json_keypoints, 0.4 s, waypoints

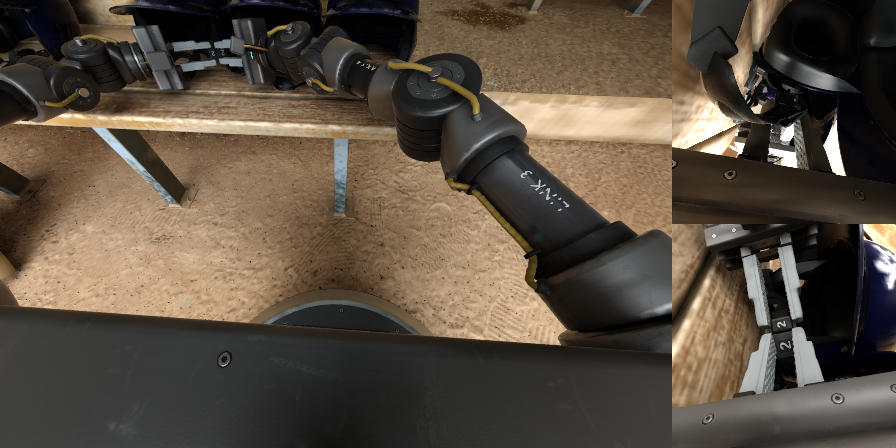R 715 300 55, 37 91 -19, 30 7 95, 18. L 707 335 55, 51 -86 -10, 30 7 95, 22. Head 4 59. Camera 118 5 323, 51 3 -86, 7 -100 0
{"right": {"points": [671.1, 190.8, 77.6, 709.2, 298.8, 36.8, 720.8, 301.6, 73.3]}, "left": {"points": [645.4, 437.7, 66.7, 712.7, 336.5, 75.2, 700.3, 333.6, 35.3]}, "head": [0.067, 1.029]}

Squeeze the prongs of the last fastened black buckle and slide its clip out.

{"right": {"points": [676.6, 185.0, 76.5, 717.5, 292.4, 38.3, 727.4, 294.8, 69.4]}, "left": {"points": [642.3, 443.7, 67.0, 706.2, 341.7, 65.4, 700.3, 340.3, 46.3]}}
